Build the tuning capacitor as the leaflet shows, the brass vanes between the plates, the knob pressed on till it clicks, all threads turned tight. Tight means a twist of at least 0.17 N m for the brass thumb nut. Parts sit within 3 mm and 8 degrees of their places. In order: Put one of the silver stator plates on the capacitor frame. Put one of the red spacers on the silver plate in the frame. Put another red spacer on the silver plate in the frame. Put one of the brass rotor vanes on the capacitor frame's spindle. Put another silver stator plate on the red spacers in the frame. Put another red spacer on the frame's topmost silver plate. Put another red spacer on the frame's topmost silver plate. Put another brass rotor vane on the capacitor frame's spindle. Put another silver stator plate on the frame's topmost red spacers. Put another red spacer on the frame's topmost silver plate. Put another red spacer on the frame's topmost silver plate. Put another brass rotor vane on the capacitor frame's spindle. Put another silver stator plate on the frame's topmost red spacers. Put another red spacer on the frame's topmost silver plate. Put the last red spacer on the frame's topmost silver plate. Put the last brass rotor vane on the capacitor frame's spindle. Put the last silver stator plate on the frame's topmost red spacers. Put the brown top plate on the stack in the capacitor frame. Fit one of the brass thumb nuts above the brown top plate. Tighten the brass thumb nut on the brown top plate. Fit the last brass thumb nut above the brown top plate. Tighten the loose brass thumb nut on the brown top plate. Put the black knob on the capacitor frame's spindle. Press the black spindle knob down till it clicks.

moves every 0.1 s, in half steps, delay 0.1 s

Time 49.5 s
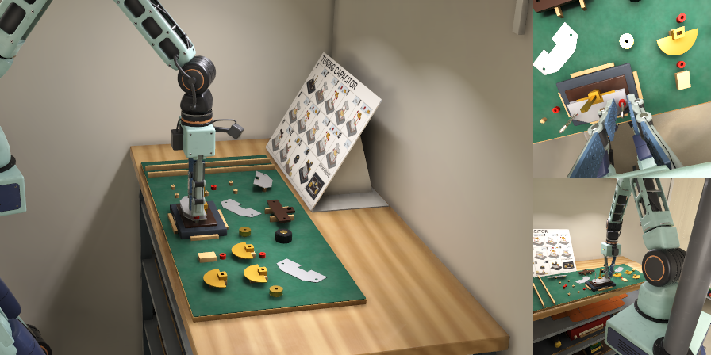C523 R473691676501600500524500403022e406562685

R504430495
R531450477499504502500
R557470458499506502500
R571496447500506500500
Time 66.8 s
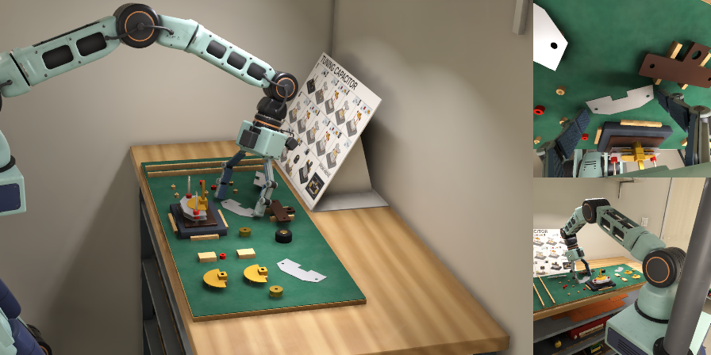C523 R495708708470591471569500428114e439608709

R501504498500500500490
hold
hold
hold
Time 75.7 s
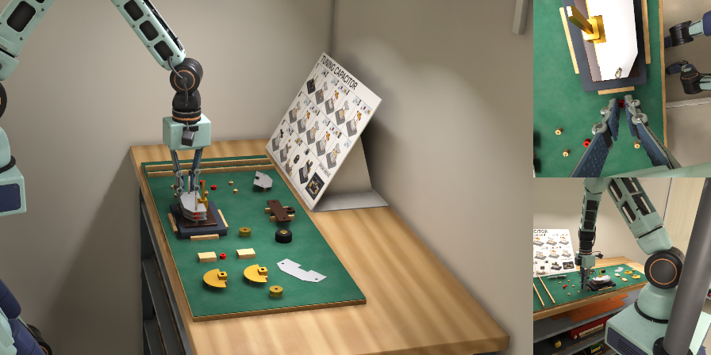C523 R465702713500600500407500463012e405569712

R499428498500480500500
R502418492500464500500
R501414488500456500500
R502418486499456502500
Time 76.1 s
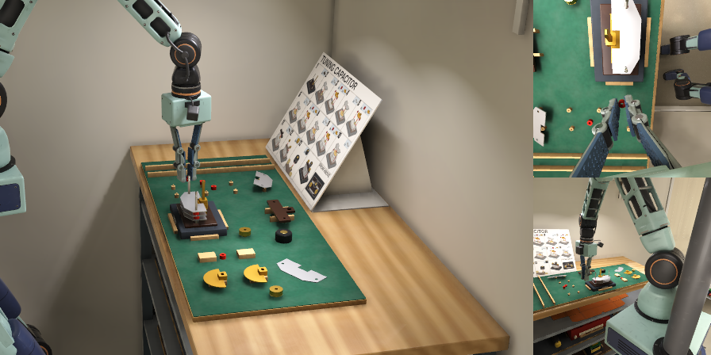C523 R465686711501600501418501443012e397562704

R504432472499452502500
R508454455500446500500
R510494441500446500500
R511528439500452500500
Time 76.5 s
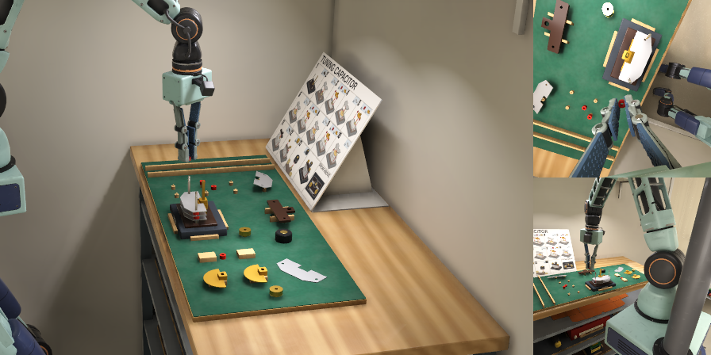C523 R467677702501600501445501417012e394558696

R506530462499470502500
hold
hold
hold
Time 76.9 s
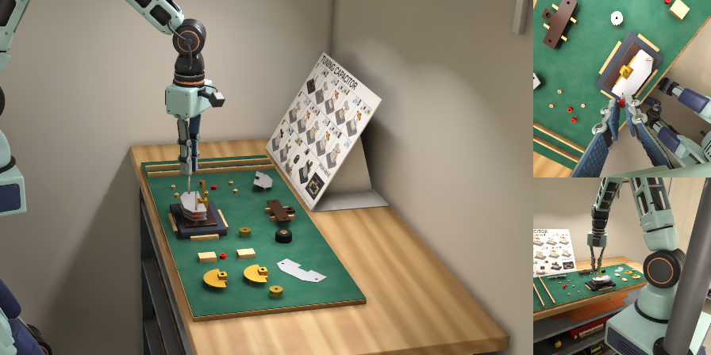C523 R467680697500600501456500410012e397559695

R500502500
R500506500
R500510500
R502510501
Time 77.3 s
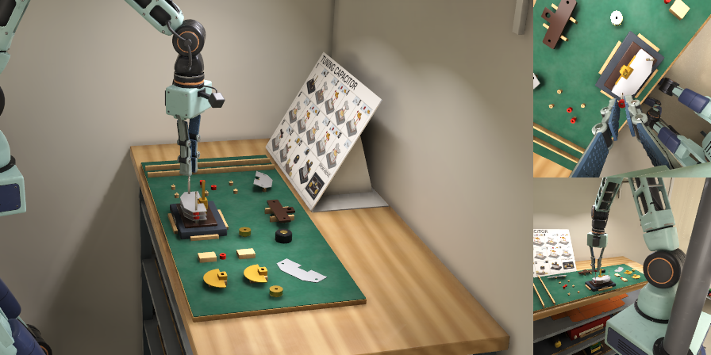C523 R468682697500600500456500410012e397559696

R500508500
R500508500
R501508498
hold
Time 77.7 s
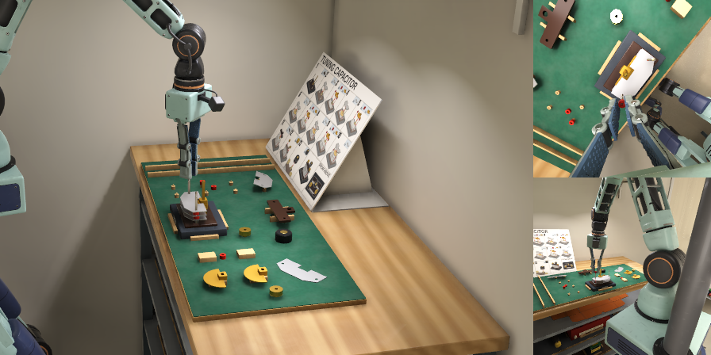C523 R468684697500600500456500410012e398560696

hold
R499500502
hold
hold
hold
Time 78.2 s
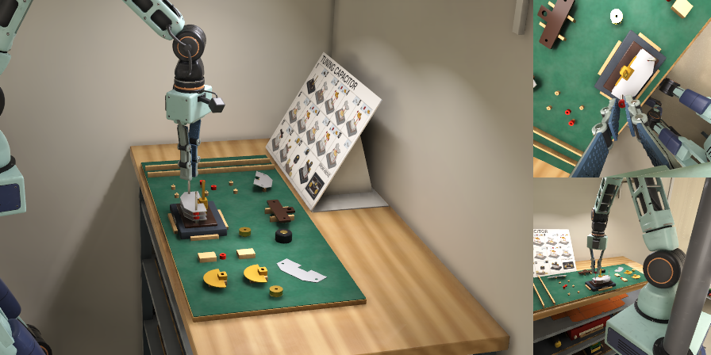C523 R468684697500600500456500410012e399560696

R500514500
R500528500
R500536500
R500534500
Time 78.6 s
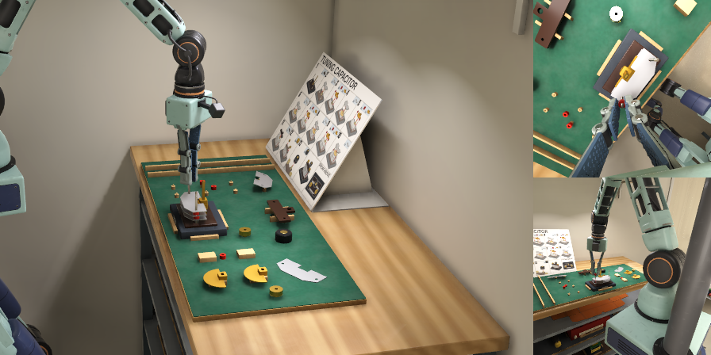C523 R468689697500600500456500410012e401562697

R500526500
R500518500498500499509
R500510500
R500502500501500498500
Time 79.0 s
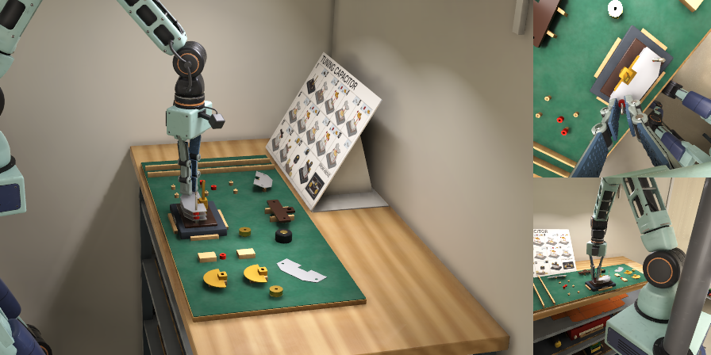C523 R468693697500600499456499410021e404563698

hold
hold
R500500500
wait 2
R500474500
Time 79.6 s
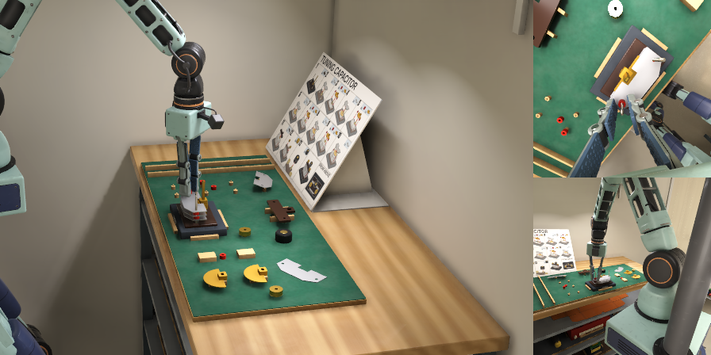C523 R468693697501600500456500410021e403563698

R500448500
R500434500
R502440494499498502497
R516454465499486502500
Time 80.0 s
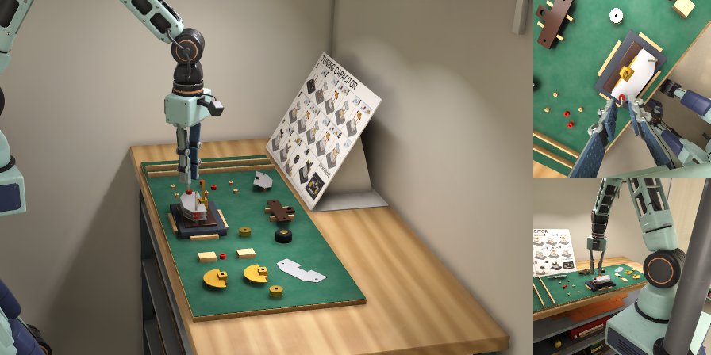C523 R468682697501600500456501410021e397559695

R529472431500474500500
R538488415500470500500
R539496411500470500500
R539502411500470500500
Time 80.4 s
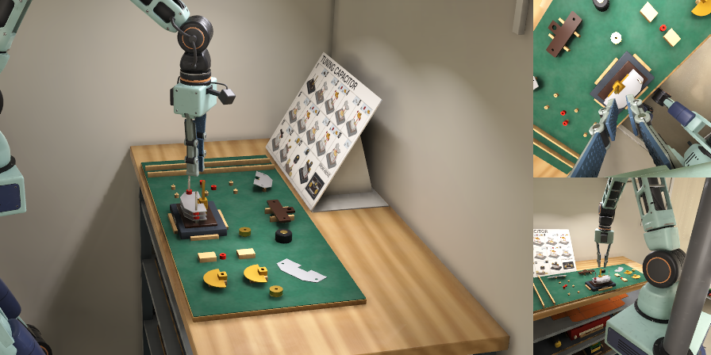C523 R474677683500600500473500404019e401560689

R536508414500470500500
R535522416498468499500
R534538422498468499500
R530554429499468498500
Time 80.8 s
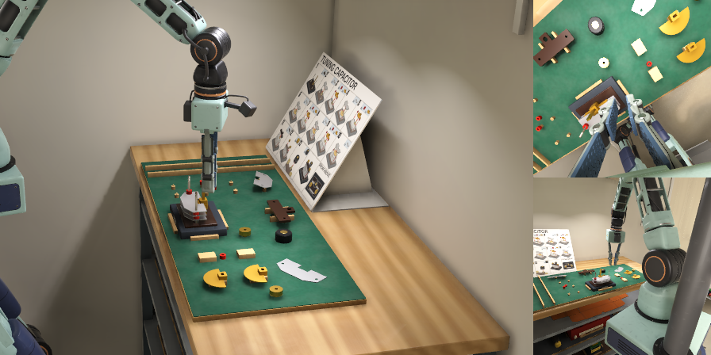C523 R482680664500600500496500400019e411565682

R528564435499470498500
R527568439501470498500e554542471
R524564444500472500500e548542470
R513540466498484499500
